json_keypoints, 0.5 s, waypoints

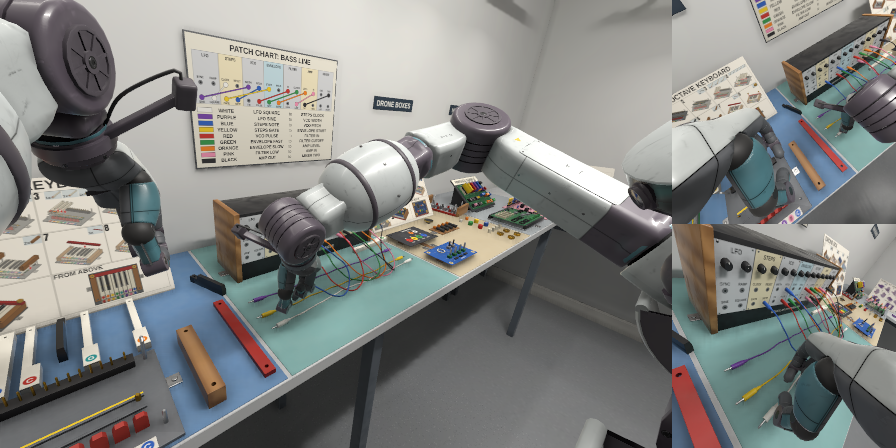R 695 136 35, 8 13 -99, 48 -87 -7, 7, tips 24 38 133, 26 78 136, 8 54 93. L 628 384 236, -23 -14 -96, -96 17 21, 8, tips 24 -38 133, 26 -79 136, 8 -54 93. Base. Camera 226 441 450, 70 -62 -36, -64 -76 7
{"right": {"points": [685.3, 120.8, 153.9, 688.6, 148.3, 36.4, 701.7, 124.3, 34.3], "thumb": [23.8, 38.3, 133.0], "index": [26.2, 78.3, 135.6], "middle": [8.1, 54.0, 92.9]}, "left": {"points": [655.8, 400.2, 351.6, 614.2, 386.1, 239.0, 641.2, 381.4, 233.1], "thumb": [23.8, -38.0, 132.9], "index": [26.1, -78.6, 135.6], "middle": [8.3, -54.2, 92.7]}, "base": [0.0, 0.0, 0.000]}

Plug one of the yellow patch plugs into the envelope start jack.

{"right": {"points": [692.1, 111.3, 151.8, 696.6, 148.0, 36.8, 717.4, 130.0, 35.2], "thumb": [23.6, 37.0, 132.8], "index": [26.1, 78.6, 135.2], "middle": [8.0, 54.1, 93.1]}, "left": {"points": [655.8, 400.0, 352.0, 614.4, 386.0, 239.4, 640.9, 381.4, 233.6], "thumb": [23.9, -37.9, 132.9], "index": [26.1, -78.3, 135.5], "middle": [8.3, -54.3, 92.9]}, "base": [0.3, -0.3, 0.000]}
